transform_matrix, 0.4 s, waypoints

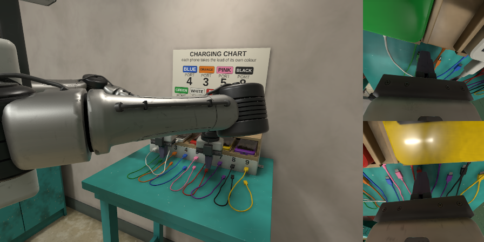R 623 -171 38, 5 1 -100, 40 -92 1, 0. L 567 27 34, 5 2 -100, 38 -93 -1, 0. Base. Camera 16 -554 383, 73 64 -24, 66 -75 3
right matrix: 0.916 0.397 0.049 0.623 0.397 -0.918 0.014 -0.171 0.051 0.006 -0.999 0.038; gripper: 0.000
left matrix: 0.926 0.375 0.048 0.567 0.375 -0.927 0.025 0.027 0.054 -0.005 -0.999 0.034; gripper: 0.000
base: 0.000 0.000 0.000

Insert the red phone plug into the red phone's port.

right matrix: 0.917 0.397 0.048 0.605 0.396 -0.918 0.015 -0.170 0.050 0.006 -0.999 0.024; gripper: 0.024
left matrix: 0.926 0.375 0.048 0.535 0.374 -0.927 0.025 0.023 0.054 -0.005 -0.999 0.024; gripper: 0.024
